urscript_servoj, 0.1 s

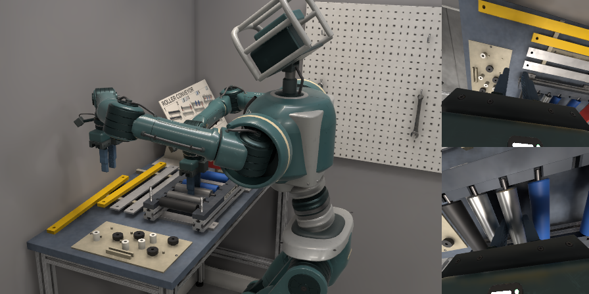R joints 83 26 -95 118 -100 86 92, 343 -51 865, 0 0 -100, -1 -100 0, 31. L joints 106 25 -106 77 -74 85 49, 538 127 986, 0 1 -100, -1 -100 -1, 26. Torso joints 364. Base. Camera -354 1345 1586, 37 -86 -34, -92 -40 1
servoj([1.4454, 0.4616, -1.6659, 2.0551, -1.7381, 1.4950, 1.6119]) # right
rq_move(183) # right
servoj([1.8555, 0.4330, -1.8453, 1.3475, -1.2913, 1.4874, 0.8576]) # left
rq_move(194) # left
set_torso([0.364])
set_base([0.000, 0.000, 0.0000])

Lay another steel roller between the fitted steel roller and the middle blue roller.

servoj([1.4359, 0.4609, -1.6731, 2.0514, -1.7509, 1.4884, 1.6113]) # right
rq_move(255) # right
set_base([0.000, 0.000, -0.0001])
